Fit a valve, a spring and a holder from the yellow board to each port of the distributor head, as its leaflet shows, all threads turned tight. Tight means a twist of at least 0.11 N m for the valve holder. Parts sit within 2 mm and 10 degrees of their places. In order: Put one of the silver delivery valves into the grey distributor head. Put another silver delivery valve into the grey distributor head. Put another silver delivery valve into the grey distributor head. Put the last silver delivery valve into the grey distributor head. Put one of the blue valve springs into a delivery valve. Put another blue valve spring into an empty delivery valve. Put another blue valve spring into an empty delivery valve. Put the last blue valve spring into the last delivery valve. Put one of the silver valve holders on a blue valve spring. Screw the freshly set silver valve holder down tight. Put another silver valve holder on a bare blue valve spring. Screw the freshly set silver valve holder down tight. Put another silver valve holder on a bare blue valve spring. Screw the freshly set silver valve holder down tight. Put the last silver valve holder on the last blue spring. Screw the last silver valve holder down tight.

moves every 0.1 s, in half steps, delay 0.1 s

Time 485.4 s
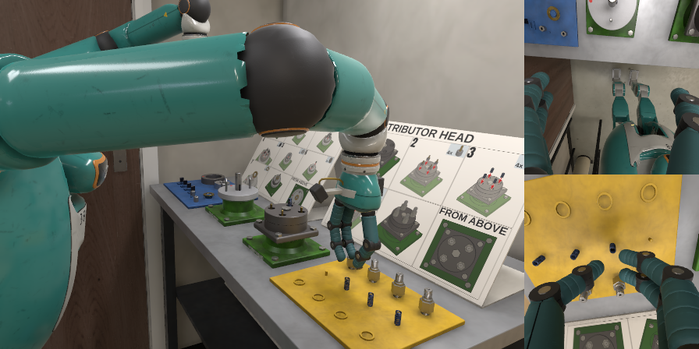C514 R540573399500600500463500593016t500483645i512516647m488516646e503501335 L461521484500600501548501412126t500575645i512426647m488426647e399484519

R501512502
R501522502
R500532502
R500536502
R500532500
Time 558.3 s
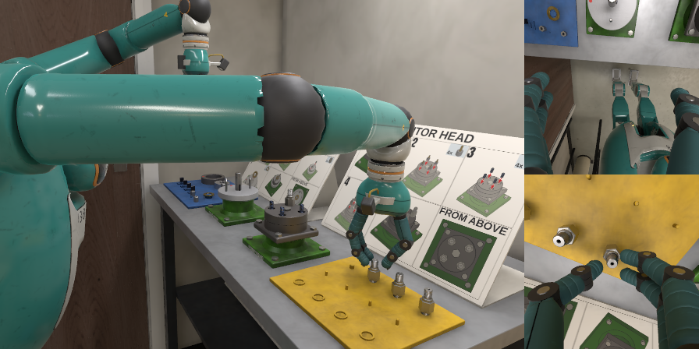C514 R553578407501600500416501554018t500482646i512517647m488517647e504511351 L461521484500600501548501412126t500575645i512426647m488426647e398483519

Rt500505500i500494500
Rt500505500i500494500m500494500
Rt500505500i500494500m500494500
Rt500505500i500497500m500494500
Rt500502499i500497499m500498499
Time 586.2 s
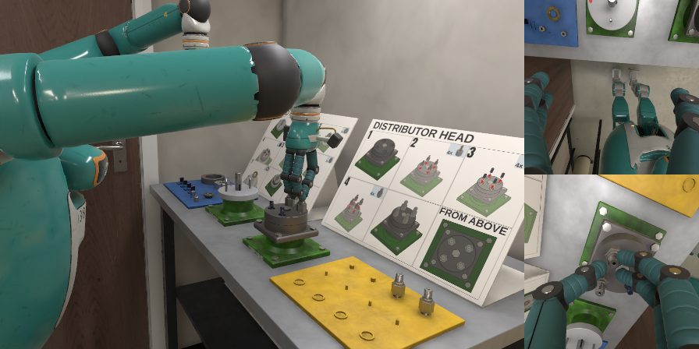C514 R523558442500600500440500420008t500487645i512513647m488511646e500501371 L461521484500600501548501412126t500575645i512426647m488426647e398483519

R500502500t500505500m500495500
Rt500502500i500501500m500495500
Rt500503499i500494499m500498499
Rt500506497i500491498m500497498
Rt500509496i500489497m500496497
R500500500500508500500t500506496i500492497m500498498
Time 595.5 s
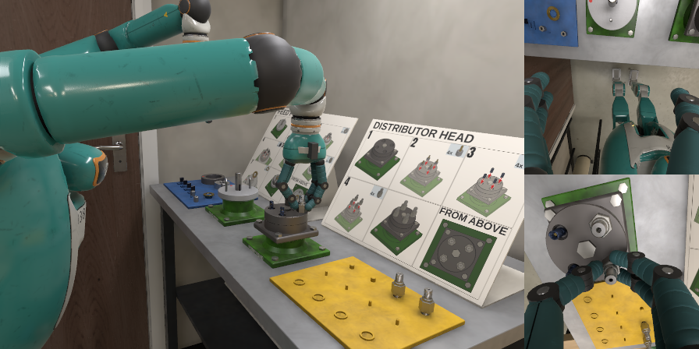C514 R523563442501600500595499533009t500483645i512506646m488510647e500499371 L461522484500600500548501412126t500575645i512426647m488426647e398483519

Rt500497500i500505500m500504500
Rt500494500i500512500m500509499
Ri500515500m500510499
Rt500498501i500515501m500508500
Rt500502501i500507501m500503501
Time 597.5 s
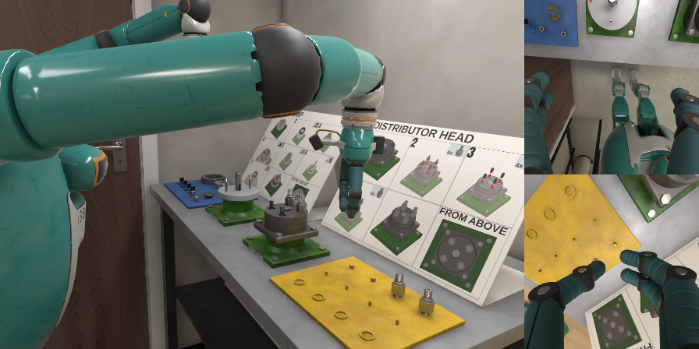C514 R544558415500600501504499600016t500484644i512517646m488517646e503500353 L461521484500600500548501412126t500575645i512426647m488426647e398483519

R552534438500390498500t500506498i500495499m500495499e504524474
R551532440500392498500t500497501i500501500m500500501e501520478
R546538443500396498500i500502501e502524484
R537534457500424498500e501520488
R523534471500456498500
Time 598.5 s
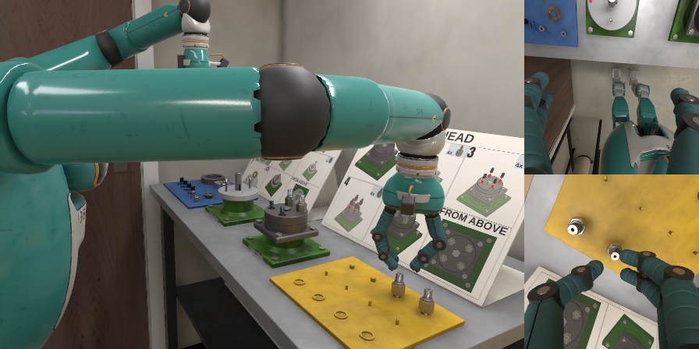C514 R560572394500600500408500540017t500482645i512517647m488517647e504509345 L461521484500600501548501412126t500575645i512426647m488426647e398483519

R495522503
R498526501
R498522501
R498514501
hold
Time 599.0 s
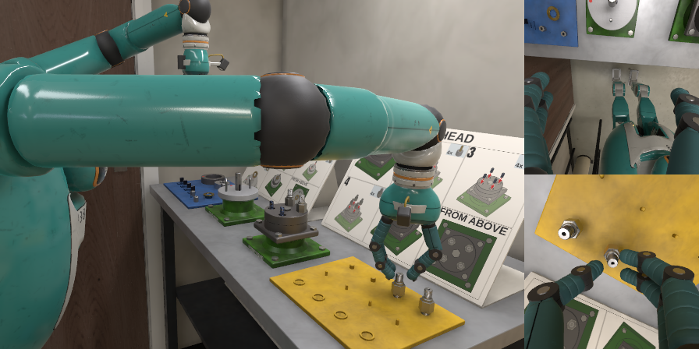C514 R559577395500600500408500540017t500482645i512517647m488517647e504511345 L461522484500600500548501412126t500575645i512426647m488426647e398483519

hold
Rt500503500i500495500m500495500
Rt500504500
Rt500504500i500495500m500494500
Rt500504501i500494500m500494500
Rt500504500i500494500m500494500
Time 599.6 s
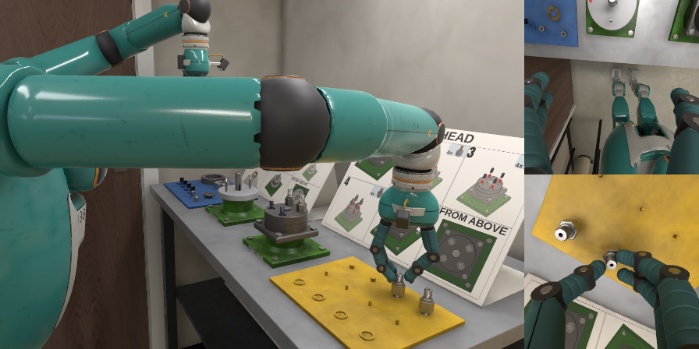C514 R559578395500600500408500540010t500486645i512512647m488513647e504511345 L461522484500600501548501412126t500575645i512426647m488426647e398483519

Rt500505500i500494500m500494500
Rt500502499i500498499m500499499
Rt500504498i500496497m500498498
Rt500507497i500493497m500497498
Ri500493497
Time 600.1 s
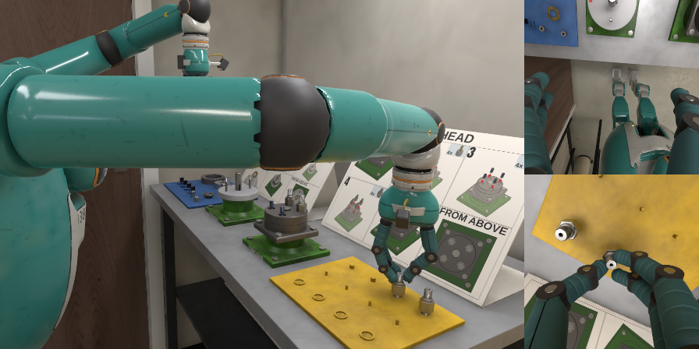C514 R559578395500600500408500540004t500488646i512510647m488507646e504511345 L461522484500600500548501412126t500575645i512426647m488426647e398483519

hold
R500498500t500505498i500492497
hold
R500492500
R500488500
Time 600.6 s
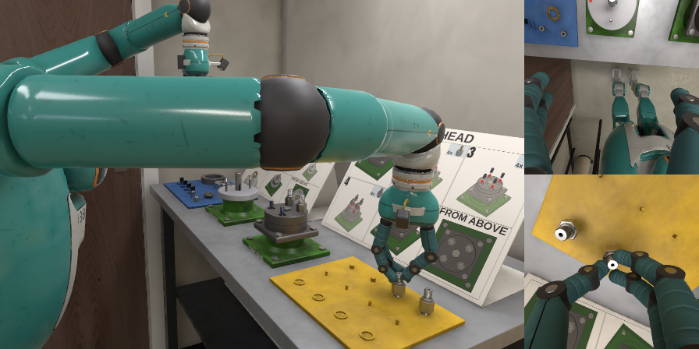C514 R559578395500600500408500540000t500490645i512510647m488504645e504511345 L461522484500600501548501412126t500575645i512426647m488426647e398483519

R500484500
R500484500
R500488500
hold
hold
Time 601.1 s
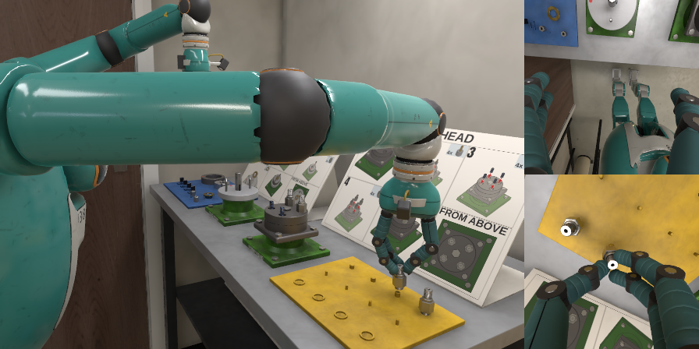C514 R559574395500600500408500540000t500490645i512510647m488504645e504510345 L461521484500600501548501412126t500575645i512426647m488426647e398483519

R493470504t500506497i500491496m500499499
R482442516498498501500i500490496m500498499
R459430536500480502500t500507497
R438440555500458502500e496464507
R428444563500440502500e497466514
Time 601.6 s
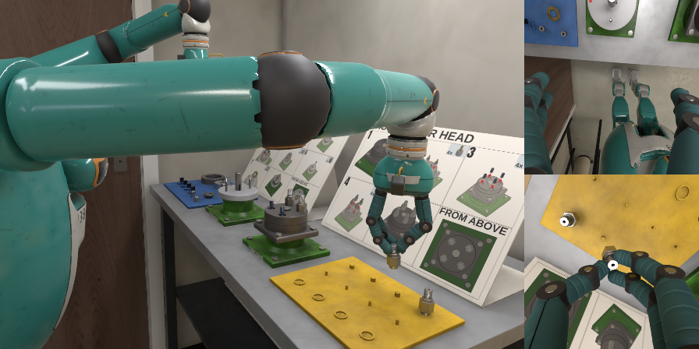C514 R555565399499600500406499535000t500490645i512510647m488503644e504505345 L461521484500600501548501412126t500575645i512426647m488426647e398483519

R425448567500426502500e496472524
R425450567500420502500e495478532
R425450567499418504500e493478539
R420458570499418504500e493482548
R420470572499418504500e492486552
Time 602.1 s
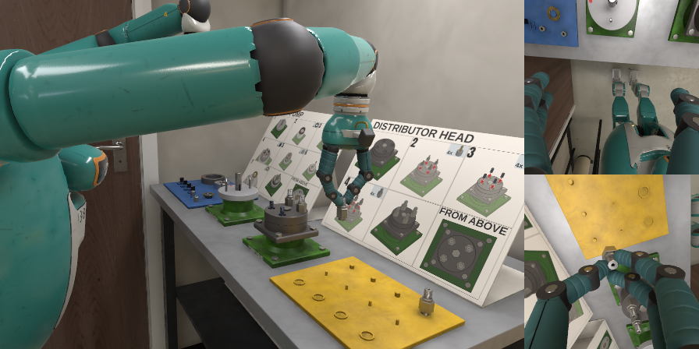C514 R536550417498600498405497470000t500490645i512510647m488502644e503497352 L461521484500600501548501412126t500575645i512426647m488426647e398483519

R420478572500420502500
R422490568498424501500
R438504555498442501500
R456512539500464502500
R477512519
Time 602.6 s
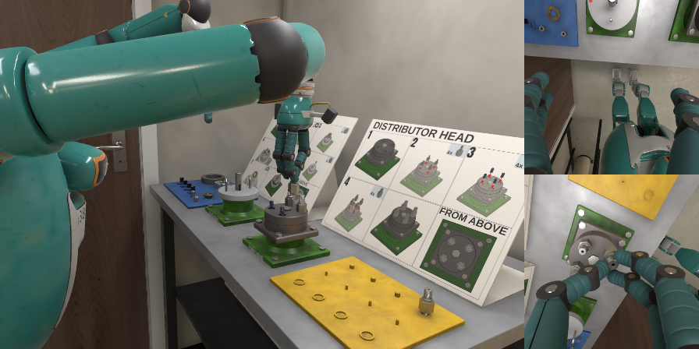C514 R516546435498600495446494416000t500490645i512510647m488502644e500496366 L461522484500600501548501412126t500575645i512426647m488426647e398483519

R493504504500496500500
R500500498500500500500
hold
R500502500t500506498i500489495
R500510502498506501500
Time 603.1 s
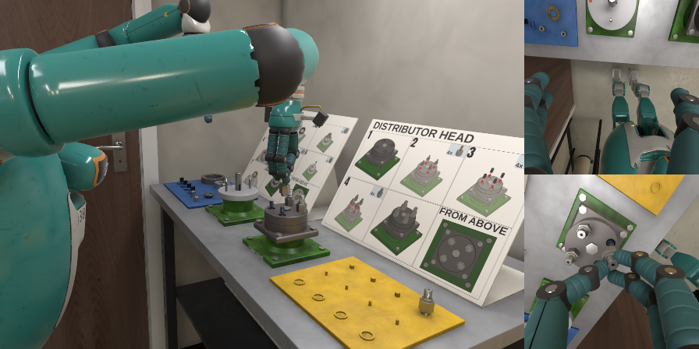C514 R513548437497600494452494413000t500490645i512510647m488502644e500497368 L461521484500600501548501412126t500575645i512426647m488426647e398483519

R498520501494512501500
R498526500494510501500
R498524500496506501500
R498518500
R500512500500502500500
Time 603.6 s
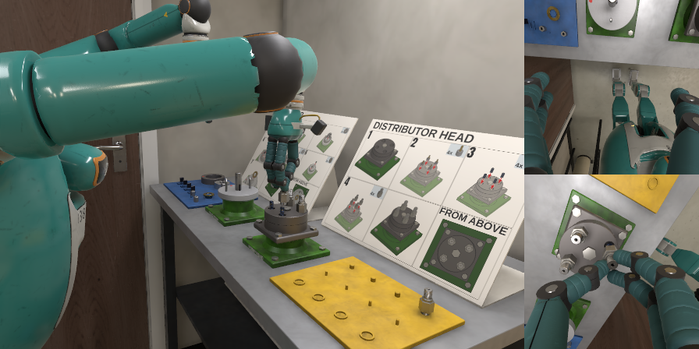C514 R512552437496599491446490416000t500490645i512510647m488502644e500499370 L461522484500600500548501412126t500575645i512426647m488426647e398483519

R500514500
R502518500
R502520500e502502500
R500518500
R500510500
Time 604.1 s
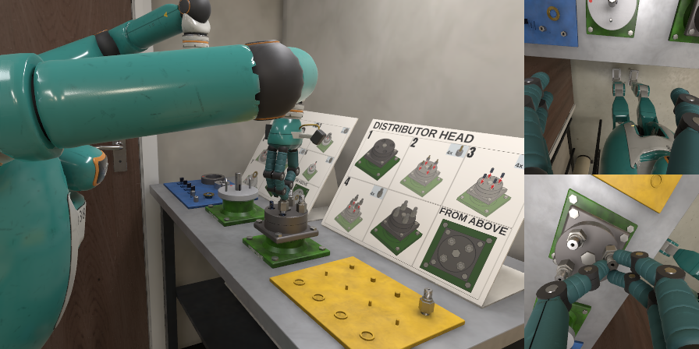C514 R512557437496599491446490417000t500490645i512510647m488502644e500501370 L461522484500600500548501412126t500575645i512426647m488426647e398483519

hold
hold
hold
R504502501508546494500t500507497i500487495m500498500
R504500501515594489500
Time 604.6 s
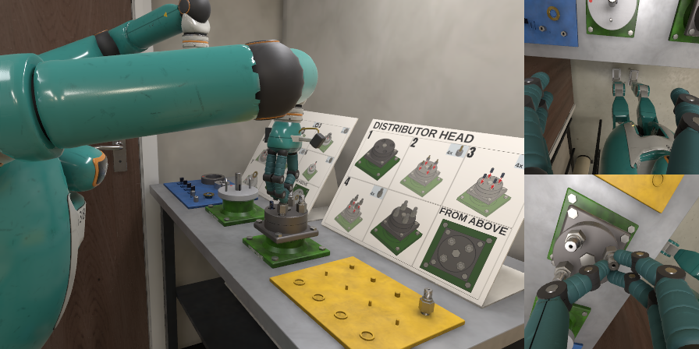C514 R512558437496600491443491419000t500491645i512511647m488502644e500501370 L461522484500600500548501412126t500575645i512426647m488426647e398483519

R506500501512614493500m500498499e507494471
R505500503505616497500i500486494
R505502503500616500500i500487495
R508502502500616500500e499492498
R508502502500616500500e499490498
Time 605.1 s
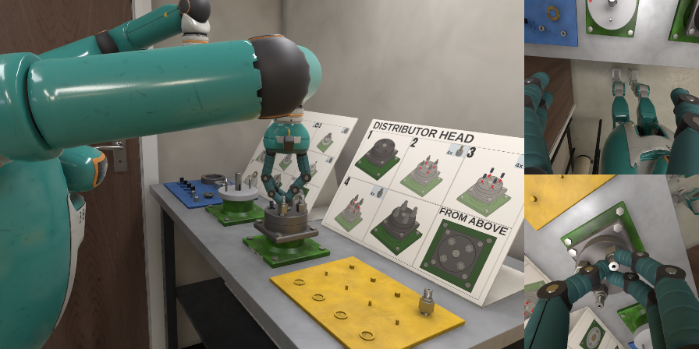C514 R513558437499600499400499508000t500491645i512511647m488501644e502500364 L461521484500600501548501412126t500575645i512426647m488426647e399483519

R508502500500616500500e499490498
R506502499500616500500e499492496
R507500497500616500500
R507500497500616500500
R505502495500616500500e499490494
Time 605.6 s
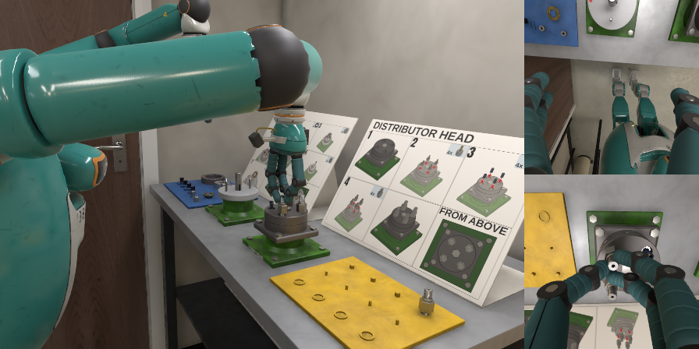C514 R514558436499600499458500591000t500490645i512510647m488501644e501498363 L461521484500600501548501412126t500575645i512426647m488426647e398483519

R505502495500616500500
R503500495498618500500
R503502495498618500500e499486498
R501502494498616500500
R499502496500616502500
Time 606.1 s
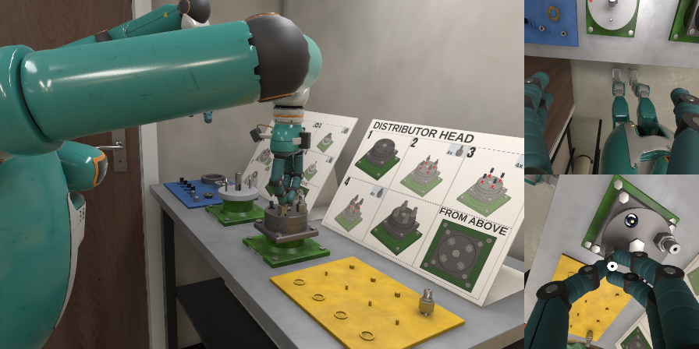C514 R514558435500600500559500581000t500490645i512509647m488501643e501495362 L461522484500600500548501412126t500575645i512426647m488426647e398483519

R499502496500616502500e499488498
R497502497498616501500
R497502497498616501500
R496502499498616501500e495484503
R496502501498616501500
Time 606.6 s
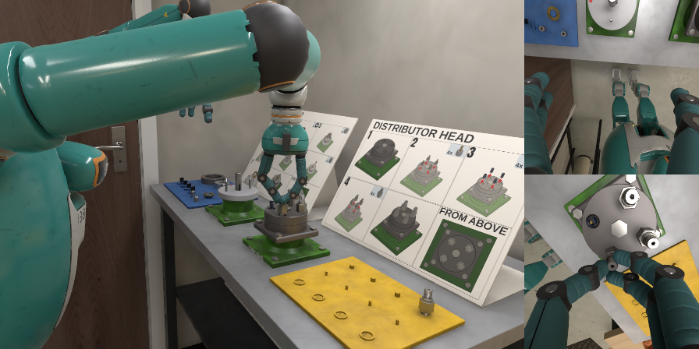C514 R513558435500600500599500489000t500490645i512509647m488501643e501492362 L461522484500600500548501412126t500575645i512426647m488426647e398483519

R496502501498616501500
R495502503500616502500
R497502505500616502500e494484509
R497502505498608501500
R497502503498568501500
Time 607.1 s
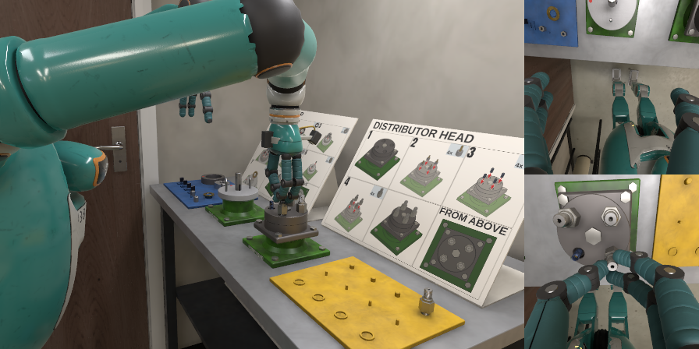C514 R512558436500600500538500408000t500490645i512510647m488501643e499488363 L461522484500600501548501412126t500575645i512426647m488426647e398483519

hold
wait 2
R500500500500500500500
hold
Ri500487494
hold
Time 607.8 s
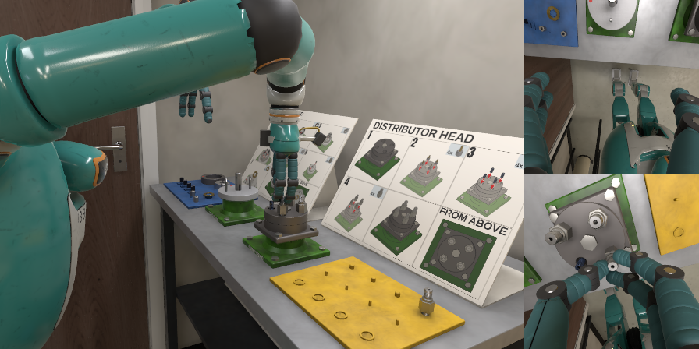C514 R512558436500600499519499402000t500490645i512510647m488501643e499487365 L461522484500600500548501412126t500575645i512426647m488426647e398483519

Rt500505498i500492496
Rt500501500i500499500
Rt500499500i500501500m500501500
Rt500497500i500503500m500503500
Rt500496500i500504500m500505501
Rt500494500i500506500m500509501
Rt500496500m500510502
Rt500498500i500503500m500509502
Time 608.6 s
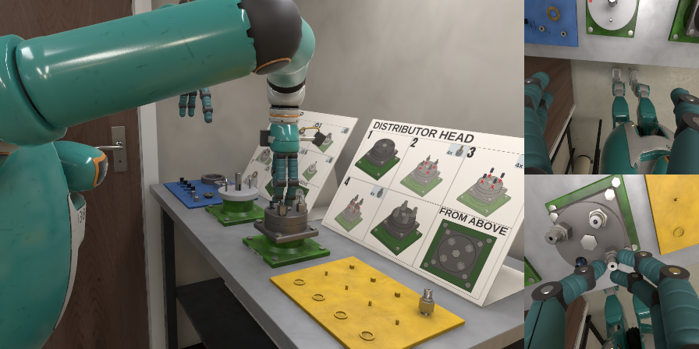C514 R512558436500600499519499402010t500484646i512515647m488507644e499487364 L461521484500600501548501412126t500575645i512426647m488426647e398483519

Ri500500499m500506502
Rm500504501
R500498500500482500500
R500496498502440500500
R501494496502406499500
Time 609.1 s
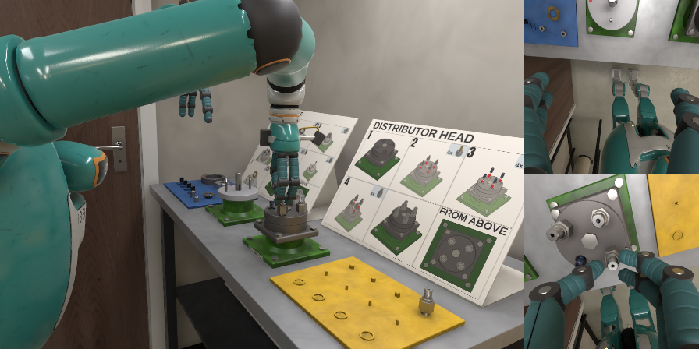C514 R512558436500600499529499404015t500483646i512515646m488515646e499487364 L461521484500600501548501412126t500575645i512426647m488426647e398483519

R501496494502392499500e504508491
R503498495500390498500
R503500497500390500500
R505502497500390500500
R507500497500388498500e503510497
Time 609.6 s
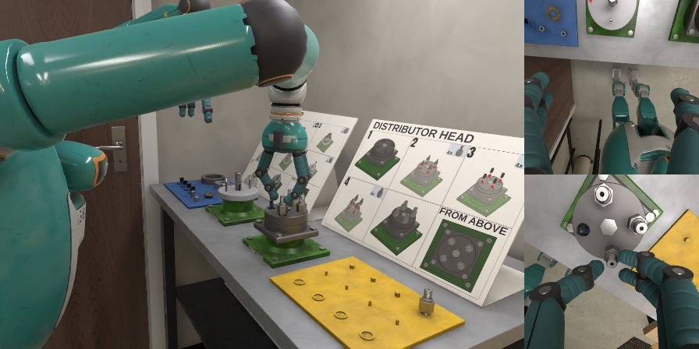C514 R513557435500600500596500472015t500483646i512515646m488515646e500491362 L461522484500600500548501412126t500575645i512426647m488426647e398483519

R506500499500388498500
R504498501500390500500
R504502501500390500500e504510501
R506500501502390500500
R505500503502388499500
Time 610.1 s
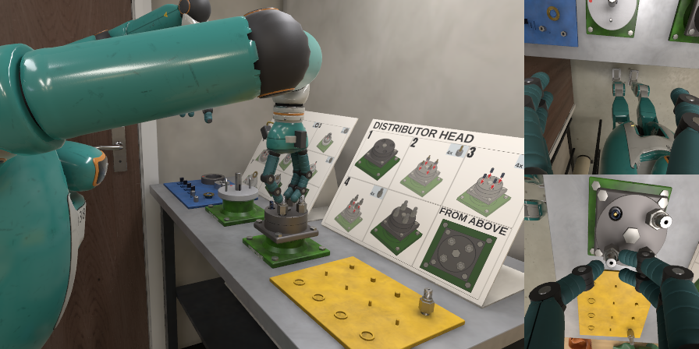C514 R514557435500600499574501567015t500483646i512515646m488515646e501494362 L461522484500600500548501412126t500575645i512426647m488426647e398483519

R505498505500388498500e499508504
R503500505500390498500
R501500504500390500500
R501502504500390500500e501510506
R501500506500388498500
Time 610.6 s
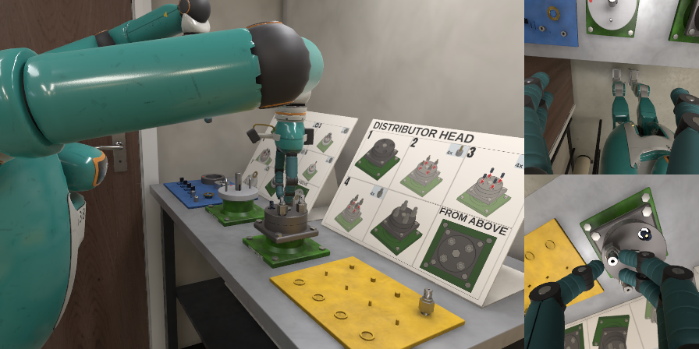C514 R515557436499600500481500598015t500483646i512515646m488515646e501497363 L461522484500600500548501412126t500575645i512426647m488426647e398483519

R499500506502388499500
R495502505500390500500e501506504
R497500503500390498500
R497498503500388498500
R495500503500388498500e500504502
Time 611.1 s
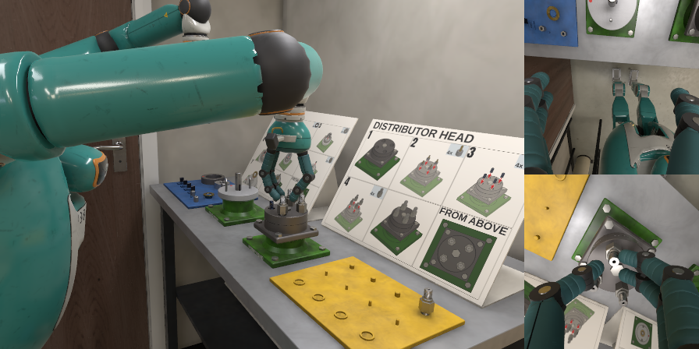C514 R514557437500600500406500535015t500483646i512516646m488515646e502499364 L461522484500600500548501412126t500575645i512426647m488426647e399483519

R493500503500390500500
R494500501502390500500
R494502499502390500500
R497502497500390498500e501504496
R497502497500390498500
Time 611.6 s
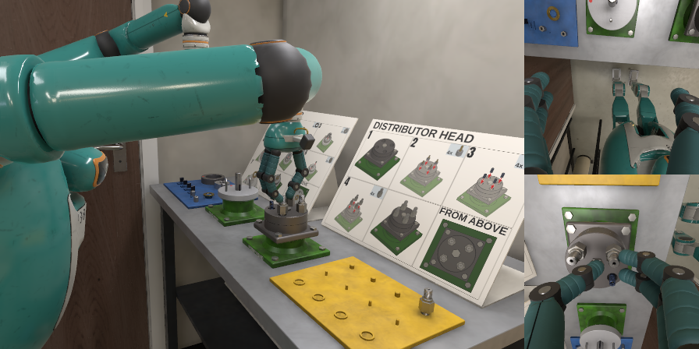C514 R513557437499600500421499438015t500483646i512516646m488515646e502502364 L461522484500600500548501412126t500575645i512426647m488426647e399483519

R497500497502406499500t500505500i500496500m500496500
R497502497500448500500
R500500500500484500500t500505500i500496500
R500500500500498500500t500505500i500495500m500496500
R500500500t500505500i500498500m500496500
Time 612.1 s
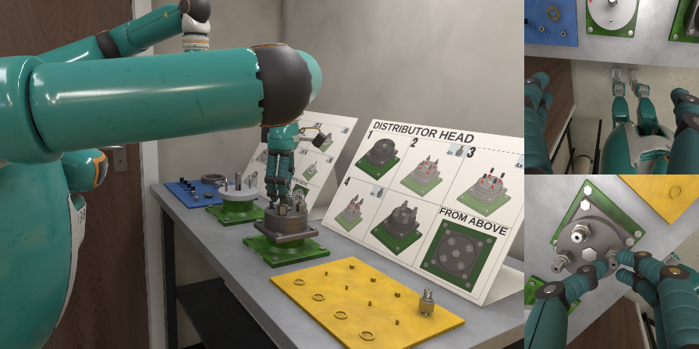C514 R512557437500600500464500407006t500489646i512512647m488511646e502502364 L461522484500600500548501412126t500575645i512426647m488426647e399483519

Rt500505500i500501500
Rt500500499m500496500
Rm500496500
Rt500502499i500499499m500498500
Rt500508498i500495499m500498499
Rt500513495i500491497m500496497
Rt500514494i500490497m500494497
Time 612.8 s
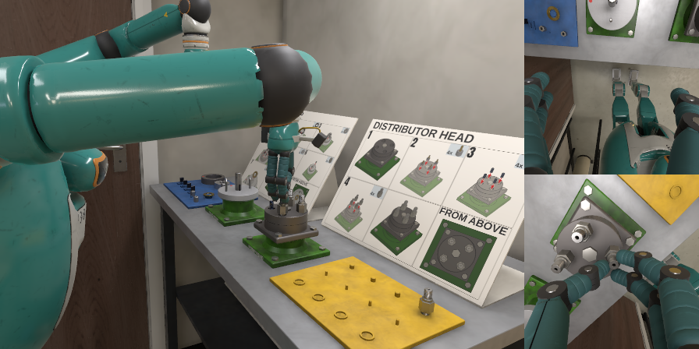C514 R512558437500600500464500407002t500490646i512513646m488506646e502502364 L461522484500600500548501412126t500575645i512426647m488426647e399483519

R500500500500518500500t500514493i500489496m500494497
R502500500500562500500e498490501
R502500500500602502500i500489495
R502500500500618502500
R502500500498620501500e499492504
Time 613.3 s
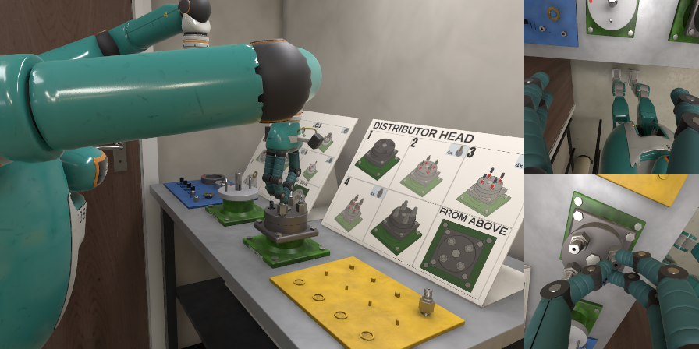C514 R513557437500600500430500429000t500493645i512512647m488502644e502501364 L461521484500600501548501412126t500575645i512426647m488426647e398483519

R504500501498620501500
R504500501500622502500
R502498500500622500500e498490500
R502500500500620500500
R504500501500620502500
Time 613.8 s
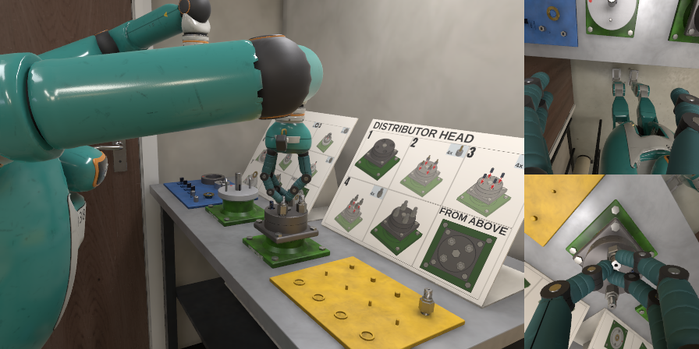C514 R514558437500600499405500530000t500493645i512512646m488502644e502500364 L461521484500600501548501412126t500575645i512426647m488426647e398483519

R504500501501620502500e499490498
R504498501500622500500
R502498500500622500500
R504500501500622500500e499490496
R504500501500622500500
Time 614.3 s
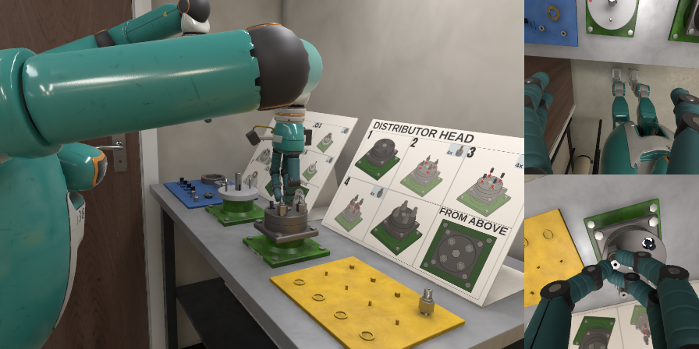C514 R514558435499600499483501599000t500493645i512512646m488502644e501498363 L461521484500600501548501412126t500575645i512426647m488426647e398483519

R502500500500622500500
R502500500500622500500e499486496
R502500500500622500500
R502500500500622500500
R502498500498622500500e496484499
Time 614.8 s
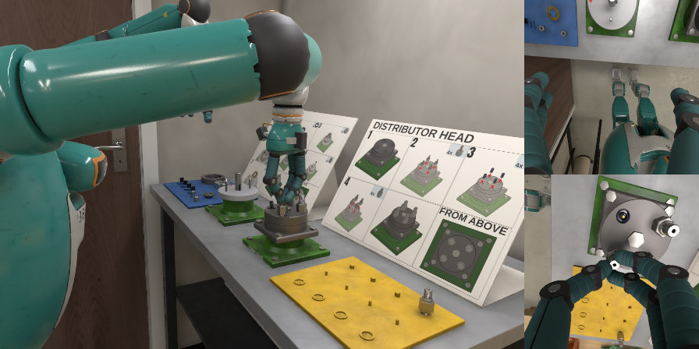C514 R513558435499600500580501560000t500492645i512511646m488501644e501495362 L461522484500600500548501412126t500575645i512426647m488426647e399483519

R502500500498622500500
R502500500498622500500
R502500500500620500500e495484503
R502500500500620500500
R502500500498622500500
